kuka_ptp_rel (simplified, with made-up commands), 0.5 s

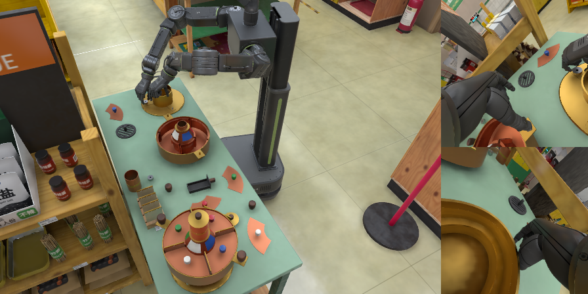R joints 87 26 -115 82 78 -27 16, 585 -34 35, 3 0 -100, 64 77 2, 17, tips 13 19 104, 13 60 106, 6 36 62, -8 33 56, -18 33 50. L joints 122 32 -129 120 63 -65 107, 508 125 176, 0 0 -100, -98 -21 0, 47, tips 13 3 105, 13 -77 106, 5 -37 63, -9 -34 56, -18 -33 50. Torso joints 665. Base. Camera 453 1388 1170, -13 -66 -74, -98 18 1

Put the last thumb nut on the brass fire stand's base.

R: PTP_REL {A1 9.67, A2 13.02, A3 1.45, A4 12.74, A5 7.76, A6 -6.50, A7 -5.78}
L: PTP_REL {A1 -1.77, A2 11.85, A3 -2.94, A4 -3.61, A5 -2.84, A6 -2.14, A7 -2.84}
L: GRIP(24.2)
L: SET_thumb({thumb_x 0.1, thumb_y -9.5, thumb_z 0.2})
L: SET_index({index_x 0.0, index_y 9.5, index_z 0.1})
